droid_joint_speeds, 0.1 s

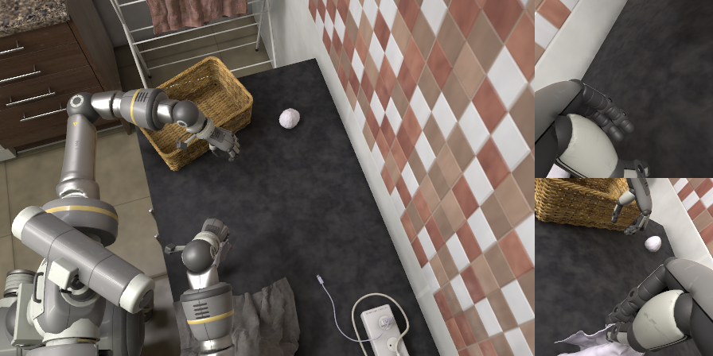R joints 132 17 -69 112 -95 74 -152, 575 123 214, -6 3 -100, 36 93 1, 0, tips 12 32 105, 18 41 105, 4 40 106, -11 38 103, -24 40 92. L joints -46 85 95 115 95 -61 -2, 621 404 133, 0 0 -100, -93 38 0, 28, tips 13 -19 105, 18 -60 105, 3 -60 105, -10 -60 102, -23 -62 92. Torso joints 84. Camera 708 -334 1529, 2 42 -91, 99 -10 -2

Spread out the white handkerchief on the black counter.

[0.07, -0.06, -0.06, 0.03, -0.09, 0.05, -0.07, 1.00, 0.000, 0.000, 0.000, 0.000, 0.000, 0.000, 0.000, 0.000, 0.000, 0.000, 0.000, 0.000, 0.000, 0.000, 0.000, 0.00, 0.00, 0.00, -0.01, 0.00, 0.00, -0.01, 0.65, 0.000, 0.000, 0.000, 0.000, 0.000, 0.000, 0.000, 0.000, 0.000, 0.000, 0.000, 0.000, 0.000, 0.000, 0.000, 0.000]
